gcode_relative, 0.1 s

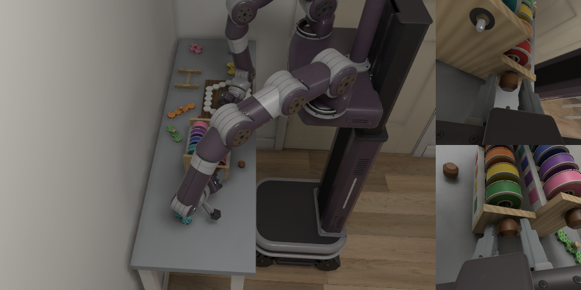R 365 55 54, 34 81 -49, 83 -1 56, 33. L 370 278 55, -34 -81 -48, -82 0 57, 33. Base. Camera 310 1069 1106, 5 -66 -75, -100 -7 0

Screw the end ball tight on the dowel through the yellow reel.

T1 G91 G1 X-0.1 Y-0.3 Z0.3 A-0.1 B-3.6 C0.1 S32.9
T2 G91 G1 X-0.1 Y0.7 Z0.2 A0.2 B4.6 C0.1 S32.5
